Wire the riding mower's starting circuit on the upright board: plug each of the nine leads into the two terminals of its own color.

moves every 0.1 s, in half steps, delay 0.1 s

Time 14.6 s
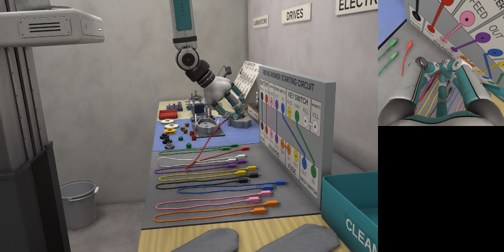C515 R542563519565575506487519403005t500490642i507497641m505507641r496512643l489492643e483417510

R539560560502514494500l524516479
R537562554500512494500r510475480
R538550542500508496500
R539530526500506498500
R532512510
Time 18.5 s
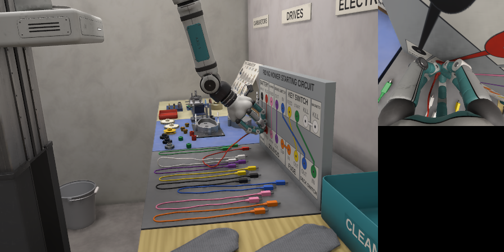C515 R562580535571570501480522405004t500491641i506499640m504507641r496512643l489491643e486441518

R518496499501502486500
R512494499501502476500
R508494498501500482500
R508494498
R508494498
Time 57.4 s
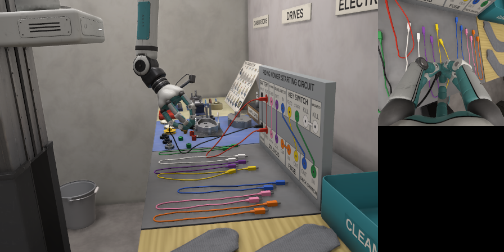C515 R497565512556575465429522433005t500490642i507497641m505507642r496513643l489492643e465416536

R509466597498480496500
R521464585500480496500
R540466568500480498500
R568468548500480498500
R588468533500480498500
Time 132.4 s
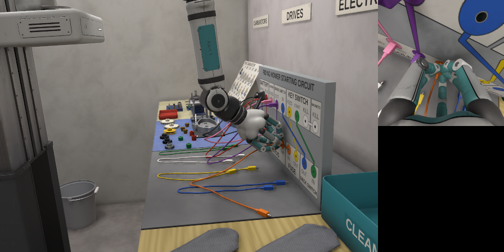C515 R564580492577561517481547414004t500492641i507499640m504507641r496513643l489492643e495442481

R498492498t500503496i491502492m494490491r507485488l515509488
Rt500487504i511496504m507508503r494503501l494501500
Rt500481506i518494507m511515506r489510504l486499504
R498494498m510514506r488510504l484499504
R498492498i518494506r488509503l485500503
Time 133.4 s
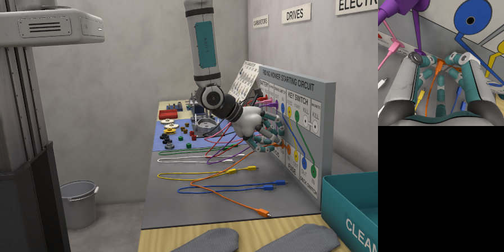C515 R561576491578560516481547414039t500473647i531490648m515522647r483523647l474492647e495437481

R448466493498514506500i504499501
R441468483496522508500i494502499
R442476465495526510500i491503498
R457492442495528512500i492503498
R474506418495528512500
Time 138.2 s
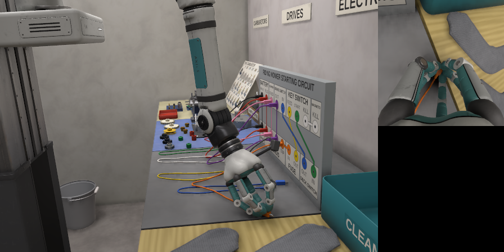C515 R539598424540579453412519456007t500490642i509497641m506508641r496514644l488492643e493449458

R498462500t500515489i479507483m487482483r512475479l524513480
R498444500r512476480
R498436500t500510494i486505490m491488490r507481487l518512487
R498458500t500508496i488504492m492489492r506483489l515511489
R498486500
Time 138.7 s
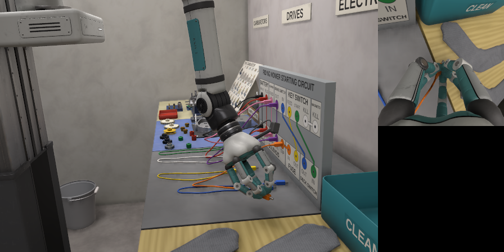C515 R538586424541579453412519456006t500490642i508497641m506507641r496513644l488492643e492437458

Rt500509494i486505490m491488490r507481487l517511487
hold
Ri487505490
Rm492489491r506482488l516511488
R497486512500496500500
R496466534500488498500i486505490m491488490r507481487l517511487
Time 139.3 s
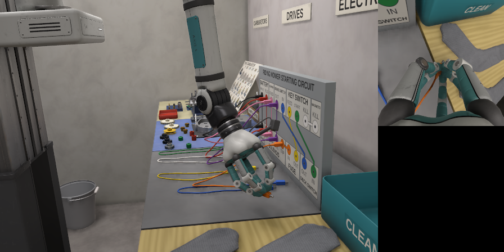C515 R538586425541579453412519456006t500490642i508497641m506507641r496513644l488492644e492436459

R497450560498478498500
R500444576498472496500l517512487
R503446588498468496500
R509454595498468496500t500511492i483506487m489486487r508478484l520513484
R513460597498468496500t500513490i481507484m488483484r510476481l523514481
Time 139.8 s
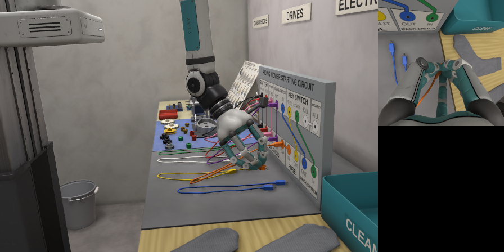C515 R539572444553577463426520436006t500490642i508497641m505507641r496513644l488492644e491423470

R513464599498468496500t500514490i480507483m487482483r511475480l524514480
R513464599500468496500
R513464597500468496500r512476479l524513480
R517478585498468496500
R525506563498468496500
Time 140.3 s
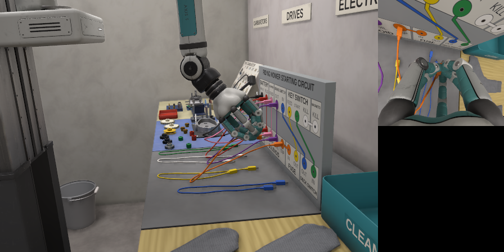C515 R543563472564574480449521417005t500491641i508497641m506507641r497513643l489492643e488416484

R534538534500468496500
R542568506500470496500
R547574491500474496500
R551556489500480496500
R542532492500488498500
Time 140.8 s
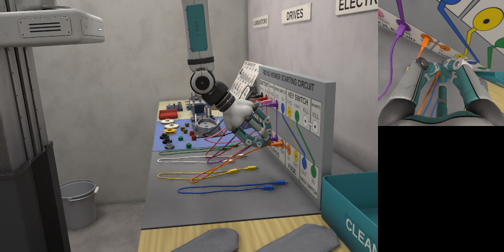C515 R553575479569572496472521406005t500491641i508497641m506507641r497513643l489492643e493430481

R528512496
R516500497t500512492i483506487m489485486r510478483l521512483
Rt500507495i488504491m492490491r506483488l516510488
hold
hold
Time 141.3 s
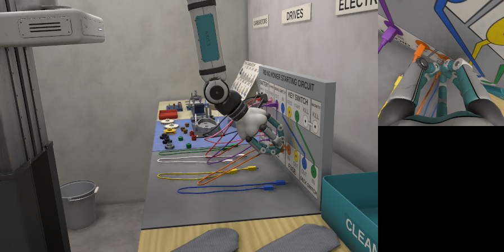C515 R561580478570571500478522405006t500491642i508497641m506507641r496513643l489492643e494435478

Rt500508495i488504492
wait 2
R502498500500500498500
R504498500r507483488
R506498500500498498500
R508498500
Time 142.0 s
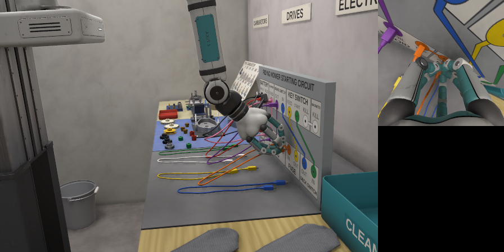C515 R562580479571571500478522405006t500490642i508497641m506507641r496513644l489492643e494436478

R508498498
R506498498
Rt500509494i486505490m491488490r508481486l517511487
Rt500511493i483506488m489486488r510479484l520512485
R504498498t500513491i481506485m488483485r511477481l523513481
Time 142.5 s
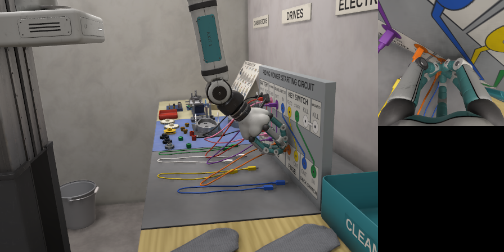C515 R563580479571571500479522405006t500491642i508497641m505507641r496513644l489492643e494436478

Rt500514490i480507484m487482483r512476479l524513480
hold
R506496500r512476480
R508498500
hold
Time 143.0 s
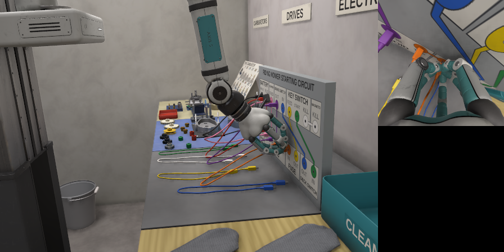C515 R563580479571571500479522405005t500491641i508497641m505507641r496513643l489492643e494437478

hold
hold
R506496500500500498500t500519485i474509476m483477475r516470471l530516471
R506498500500500496500t500520484i472509474m482476473r517469469l532516469
R506498500500500494500i472509473m482475472r517469468l532516468
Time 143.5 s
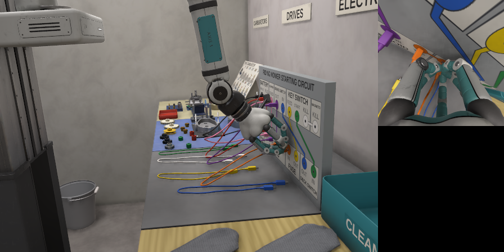C515 R564580479571570500478522405004t500492641i508498640m505507641r497513643l489492643e495437478

R508498500500500494500
R512498501500500494500
R514498501500500494500l532517468
R516498501500500494500
R518498501
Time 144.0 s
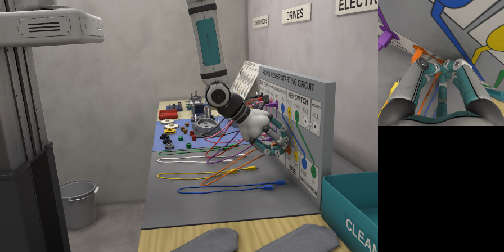C515 R564580479574568500479523405004t500492641i507498640m505507641r497513643l489492643e495439479

R522498501
R524496501
R524496501
R522498501500500496500
R518496501501500488500i473508474
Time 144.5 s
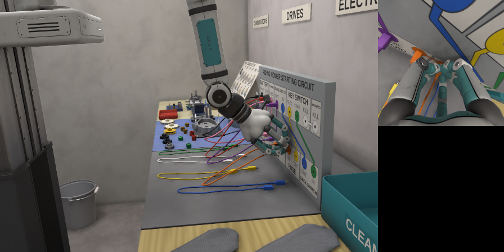C515 R565580479574567500479523405004t500493641i507498640m505507641r497513643l489492643e495439479

R512496501501498482500
R510494501
R508494500500500494500
R508494500
hold
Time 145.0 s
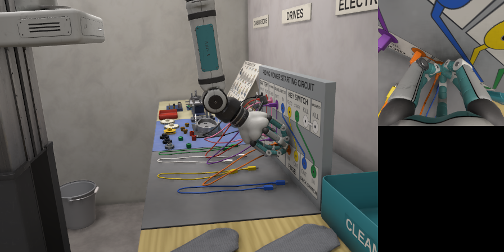C515 R565580479579561500481525405004t500493640i507498640m505507641r497513643l489492643e495442479

hold
R504494500t500516487i476507478m484478477r516472473l529515473
R500494500t500503497i490502493m494491492r506485489l514509489
R498494500t500487504i510496504m506508503r494503501l494501501
Rt500481506i518494507m511515506r489510504l486499504
R498494500i517495506r488511504l484499504
R498492498i518494506r488509503l485500503
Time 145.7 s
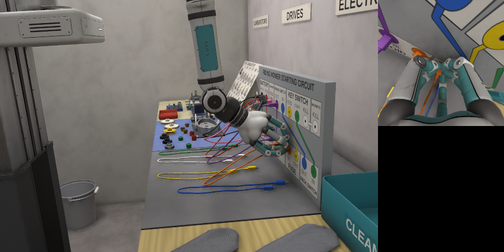C515 R565580479579561500481525405025t500479645i513496642m511516644r491518645l481492645e495441479

R500490498i517494505r494503501l494500501
R498488498i517494505r498499500l500501500
R490480497i517494504r501498499l502500499
R480474497i515495504l502500500
R462468496500500506500i512496503r501499500
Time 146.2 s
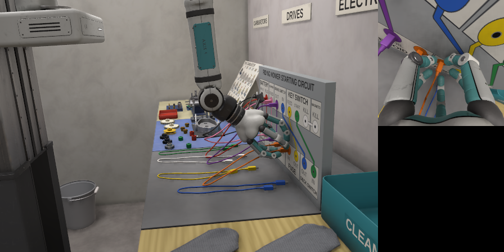C515 R562577479580560500481525405039t500473647i527491646m516522647r483523647l473492647e495438478

R446466493499500510500i504499501
R441474483501502514500i494502499
R444490467501504516500i491503498
R461514444499502516500i492503498
R478538427499502518500
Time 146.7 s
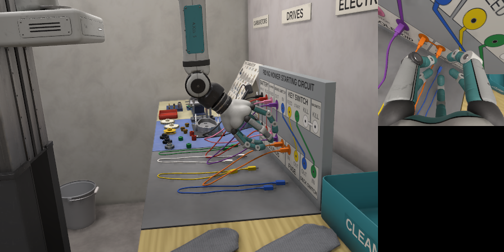C515 R550571475573568499477523405038t500473647i531490648m516522647r484522647l474492647e493427475

R494552428501502518500
R503558440501502516500
R512558463499502510500i499500500
R515556485500502506500
R508542496500502504500
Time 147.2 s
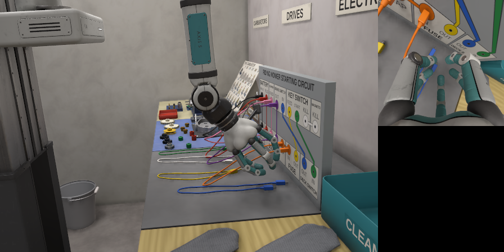C515 R549587458563578498473519406038t500473647i526492647m516522647r484522647l474492647e493439463

R500524500
R498508500
hold
hold
hold
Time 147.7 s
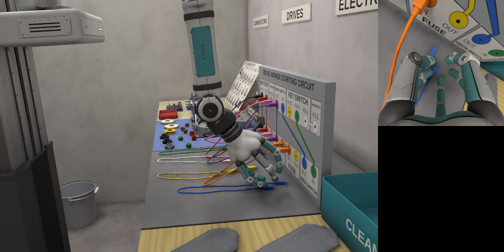C515 R550592458562579497472519406038t500473647i526492647m516522647r484522647l474492647e494443463

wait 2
R498508500
R498518500500502500500
R500520500
R498516500
R498510500
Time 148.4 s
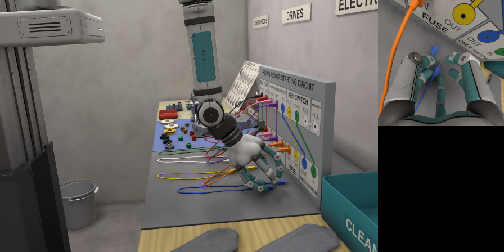C515 R550597458561579497471519406038t500473647i526492647m516522647r484522647l474492647e494447463

hold
R498502500
hold
Rl499500500
hold
Rt500502500i498500500m499499500r500499500l501501500
Rt500506500i495501500m497496500r502496500l504502500
R498504500t500509500i492503500m495493500r504493500l508503500
R498504500t500505500i490503500m494492500r505492500l506502500
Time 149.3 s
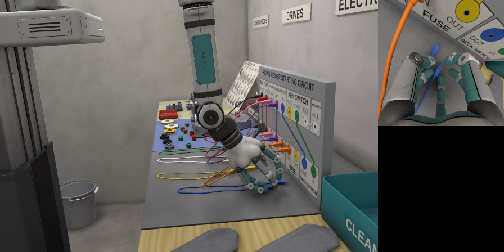C515 R550597458561579497471519406032t500477647i523492647m515520647r486519646l478493646e494448463

R498504500t500506500i495502500m497496500r500499501l501501501
Rt500501499i499500499m499499499r499499499l500501499
R500502498t500507496i492503495m495493495r504492495l508505495
Rt500513492i482506488m489485488r510483489l518508489
R500496500t500520487i473509480m483477480r516475480l527511480
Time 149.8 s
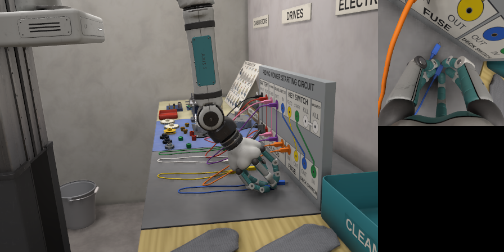C515 R550599458561579497471519406015t500485645i514495644m509512644r492515645l485492645e494449463

R500480500t500517488i477508481m486480481r514475479l526513479
R498462500m487482483
R496444500t500514490i480507484
R498436498t500509494i486505490m491487490r507482487l518512487
R500458498t500508496i489504492m492489492r506483489l515511489
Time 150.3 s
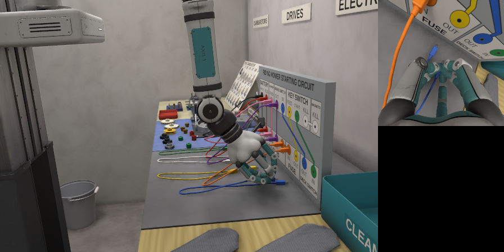C515 R550589458562579497471519406005t500491641i508497640m505507641r496513643l489492643e493438463

R498486500
Rt500508495i488504492m492489491
Rl516511488
R496496496
R481480485
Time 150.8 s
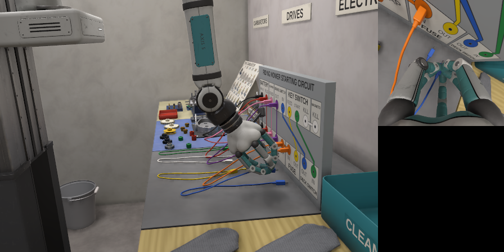C515 R550586458561579497471519406006t500490642i508497641m505508641r496513644l488492643e493436463

R462464470500500498500
R446450457500498496500
R439442449500498496500r506482488
R445438441500498496500t500509494i486505490m491488490r507481487l517512487
R459438436t500511492i483506487m490485487r508479484l520513484
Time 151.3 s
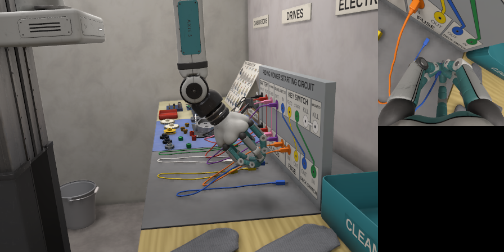C515 R538574448563577497472520406006t500490642i508497641m505507641r496513644l488492643e487423451

R478436431500498496500t500514490i481506484m488483484r510476481l523514481
R492438429i480507484m487482483r511475480l524514480
R507452446500500496500t500514490
R523472473
R545498512500498498500t500512492i483506487m489485486r508478484l521514483
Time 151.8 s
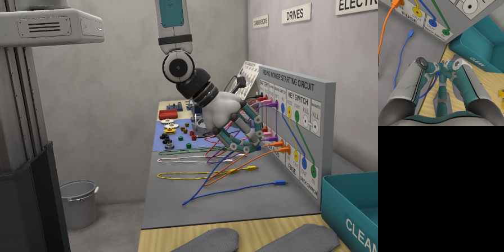C515 R536559431566575498474521406005t500491642i508497641m505507641r496513643l489492643e478412441

R562520545498498496500t500507495i488504492m492489491r505483489l515512488
R561540557498498496500
R557552557500500496500t500509495i487504491m491488490r506481488l517512487
R547562551500500496500t500512493i484506488m490485488r508478485l520513484
R540566544500498496500t500514491i481506485m488483485r510476482l522514481
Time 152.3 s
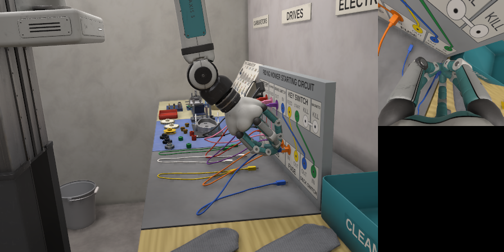C515 R550567442568573499476521405006t500490642i508497641m505507641r496513644l489492643e486422450

R540552532t500514490i480507484m487482483r510475480l524515480
R541532520
R532514508500500498500l523515480
R518502503t500511492i483505487m489485486r508478484l521514483
R508498500t500509494i486504490m491487489r506480487l518513486
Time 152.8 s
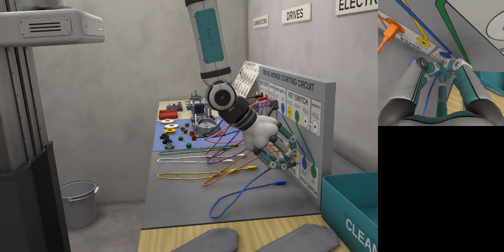C515 R562579450570572500477522405005t500491642i508498641m505507641r496513643l489492643e492436457

R500498500t500507495i489504492m492489491r504482489l515512488
hold
hold
Ri488504491
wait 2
R502498498500498498500
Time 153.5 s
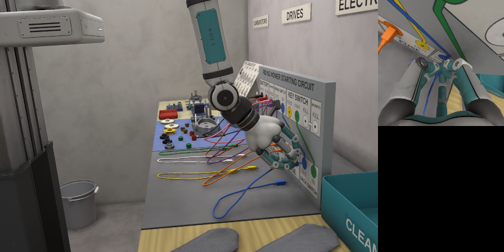C515 R563579450570572500477522405006t500490642i508497641m505508641r495513644l488492644e492436457

R504498498
R506498500
R508498500498498500500
R508498500l516513488
R506498500
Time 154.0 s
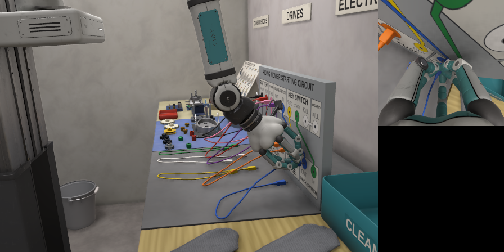C515 R565580450570571500479521405006t500490642i508497641m505508641r495513644l488492644e492437457

hold
R504496500t500510493i485505489m491487488r507479485l519514484
Rt500512492i483506487m489484486r508477483l521515482
Rt500514490i480507484m488482483r510474480l524516479
Rt500518487i476508479m485479478r513471475l528517474
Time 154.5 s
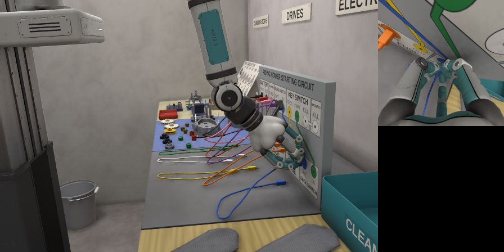C515 R565580450570572500479521405005t500491642i507498641m505508641r495513644l488492644e492437457

R504496498500500498500t500520484i473509474m483476473r515468470l531519468
R504498498500500496500t500520483i472509473m483475472r517469468l532517468
R506498500
R508498500500500494500
R510498501500500494500
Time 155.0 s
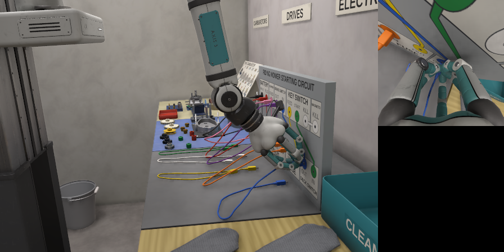C515 R566580450571570501479522405004t500492641i507498640m505507641r496512643l489492643e492438457

R512498499500500494500
R514498499500500494500
R514498501
R516498501i473508474m483475473
R518498499500500498500
